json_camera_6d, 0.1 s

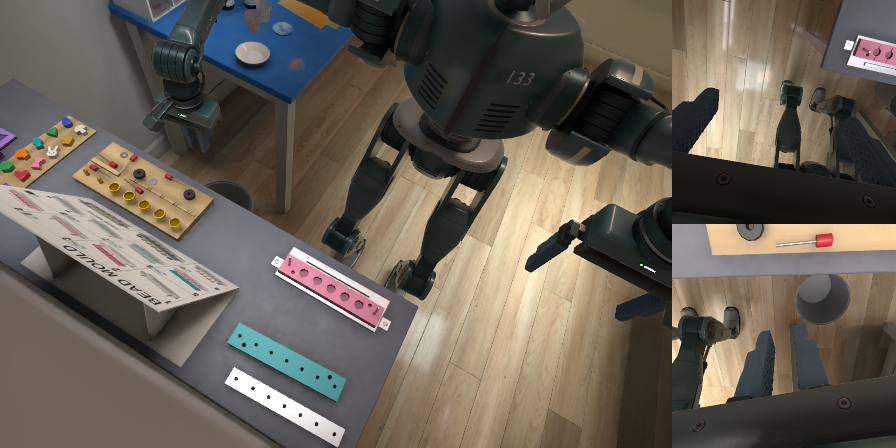R -301 -176 836, -13 49 86, -95 -32 4, 19. L 306 78 481, -13 49 86, -86 -49 15, 110. Base. Camera 773, 13 -49 -86
{"right": {"position": [-0.301, -0.176, 0.836], "rotation": [-0.296, 0.813, -0.502, -0.947, -0.319, 0.041], "gripper": 0.019}, "left": {"position": [0.306, 0.078, 0.481], "rotation": [-0.494, 0.723, -0.483, -0.860, -0.487, 0.150], "gripper": 0.110}, "base": [0.000, 0.000, 0.000]}

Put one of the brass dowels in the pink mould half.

{"right": {"position": [-0.339, -0.213, 0.851], "rotation": [-0.463, 0.741, -0.487, -0.877, -0.462, 0.132], "gripper": 0.019}, "left": {"position": [0.306, 0.078, 0.481], "rotation": [-0.494, 0.723, -0.484, -0.860, -0.487, 0.151], "gripper": 0.110}, "base": [0.000, 0.000, 0.000]}
